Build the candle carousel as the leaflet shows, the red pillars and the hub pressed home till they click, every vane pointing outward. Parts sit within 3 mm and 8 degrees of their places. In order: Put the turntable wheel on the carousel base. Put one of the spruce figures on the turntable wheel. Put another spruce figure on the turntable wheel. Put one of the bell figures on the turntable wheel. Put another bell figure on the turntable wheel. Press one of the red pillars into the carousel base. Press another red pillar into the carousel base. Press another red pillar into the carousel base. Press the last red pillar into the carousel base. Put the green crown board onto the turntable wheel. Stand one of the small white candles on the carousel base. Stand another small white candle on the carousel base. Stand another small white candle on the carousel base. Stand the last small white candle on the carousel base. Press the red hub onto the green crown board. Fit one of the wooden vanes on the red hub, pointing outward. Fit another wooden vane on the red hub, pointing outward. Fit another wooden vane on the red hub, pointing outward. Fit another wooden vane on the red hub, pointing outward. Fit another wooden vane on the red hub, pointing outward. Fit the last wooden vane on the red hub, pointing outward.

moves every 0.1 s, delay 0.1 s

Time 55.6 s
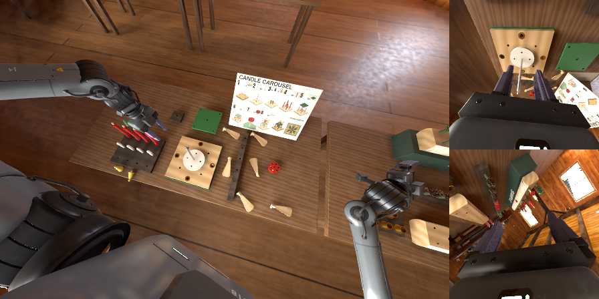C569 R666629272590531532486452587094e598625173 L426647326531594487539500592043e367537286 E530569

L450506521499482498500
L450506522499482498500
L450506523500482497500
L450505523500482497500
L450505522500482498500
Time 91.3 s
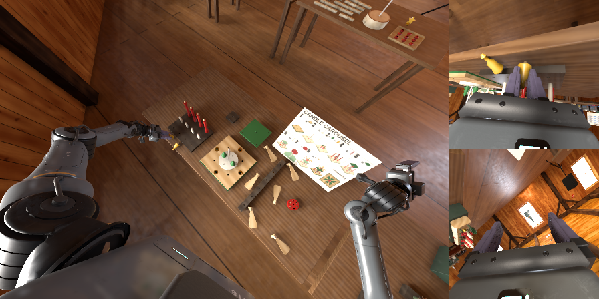C569 R666629272590531532486452587094e598624173 L413721358562576516475500597019e383607294 E530569

L500501500e503508496
Le504510496
Le505509498
L500498499
L500489499e491496496
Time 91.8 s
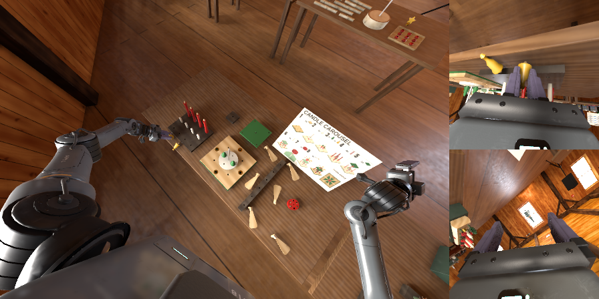C569 R666629272590531532486452587094e598624173 L413720358562577516475500597019e384610293 E530569

L501479500500499500500
L507471499500494500500
L515468497500489500500
L526471493500485500500
L536475491500483499500
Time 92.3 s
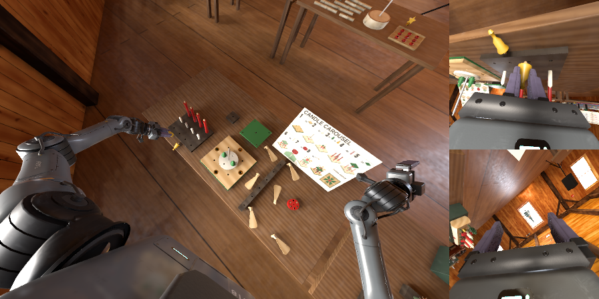C569 R666629272590531532486452587094e598624173 L419706357558577525461500592019e369600283 E530569

L540477490500482499500
L539477490500481499500
L538478490500481500500e494491497
L538479489500482500500
L538479489500482500500
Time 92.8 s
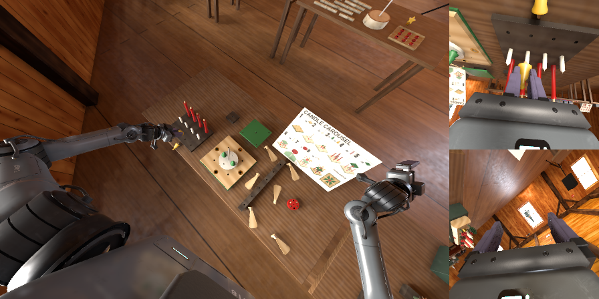C569 R666629272590531532486452587094e598624173 L440694351546577544431500572019e363594279 E530569

L537479488500482500500
L537479489500482500500
L537479489500482500500
L537478489500481500500
L537479489500481500500
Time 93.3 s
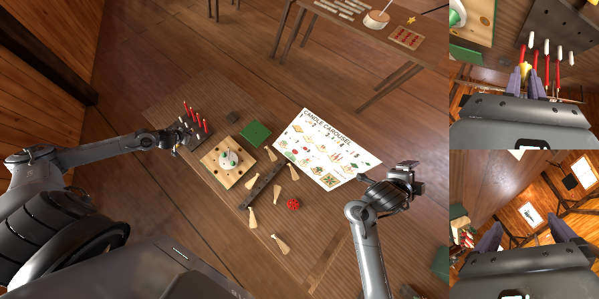C569 R666629272590531532486452587094e598624173 L461682344528577557410501544019e369608277 E530569

L537479489500482500500
L537478488500482500500
L536479487499481500500
L536479488499481501500
L536479488500481501500
